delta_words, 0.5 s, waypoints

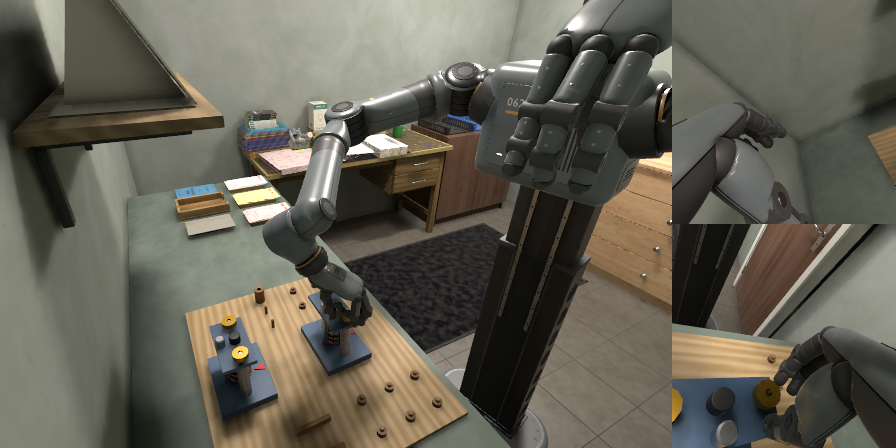R 24 523 565, 1 100 -1, 98 -1 -18, 31, tips 17 23 123, 26 71 125, 6 70 125, -13 40 67. L 190 88 297, 0 100 0, 76 0 65, 96, tips 17 13 122, 29 -106 123, 6 -107 125, -18 -107 121. Base. Camera 674, 1 48 88, 100 -1 0

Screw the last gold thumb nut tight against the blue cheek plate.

R right 7 down 3 away 2 ccw 62 tipleft 1t500500500i500500500m500500500r500500500 L right 1 tipaway 0 B500500500
